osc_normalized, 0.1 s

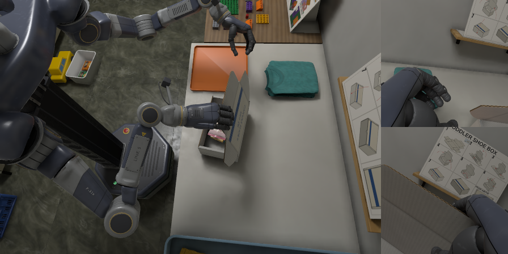R 567 -38 254, 52 19 -83, 85 -1 53, 33, tips 15 25 124, 21 75 124, 4 71 125, -13 70 122, -28 72 109. L 636 263 215, 13 -80 -58, -99 -11 -8, 29, tips 15 -25 124, 21 -69 125, 4 -69 126, -12 -70 122, -27 -72 109. Base. Camera 547 -346 901, -11 38 -92, 99 9 -8

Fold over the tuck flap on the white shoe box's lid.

[-0.023, -0.111, 0.008, 0.080, 0.055, 0.037, 0.35, 0.000, 0.000, 0.000, 0.001, -0.013, 0.001, 0.000, 0.000, 0.000, 0.000, 0.000, 0.000, 0.000, 0.000, 0.000, 0.000, 0.000, 0.000, 0.000, 0.000, 0.000, 0.39, 0.000, 0.000, 0.000, 0.000, 0.000, 0.000, 0.000, 0.000, 0.000, 0.000, 0.000, 0.000, 0.000, 0.000, 0.000, 0.000, 0.000, 0.000]
